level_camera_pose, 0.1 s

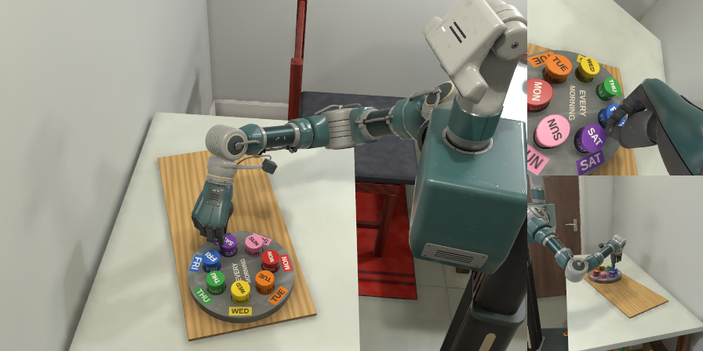R -84 1017 854, 0 100 0, -28 0 -96, 0, tips 14 41 124, 18 50 125, 6 44 67, -10 41 59, -21 41 54. Base. Camera 1110, 1 69 72, 100 -1 0
R479754464500600500472500404000t500500500i500500500m500500500r500500500l500500500 B500500500

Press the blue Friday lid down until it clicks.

R474755457500600500472500404000t502512496i502488495m500500498r500501498l500500498
